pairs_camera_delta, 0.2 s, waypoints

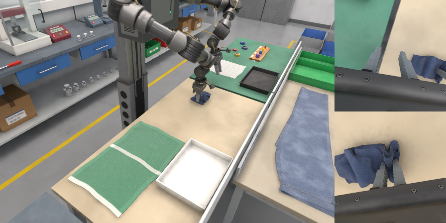R 200 -79 1458, -1 78 63, -49 55 -68, 13. L 351 -269 1541, 28 85 45, -47 53 -71, 40. Base. Camera 1692, 3 -79 -61

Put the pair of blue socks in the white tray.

R: position x=-8 y=+11 z=-7 rotation rx=-0.1 ry=-0.2 rz=+0.3 grip=-6 | L: position x=+1 y=+1 z=+0 rotation rx=+0.0 ry=-0.1 rz=+0.1 | base forward=+0 left=+0 turn_left=+0.0
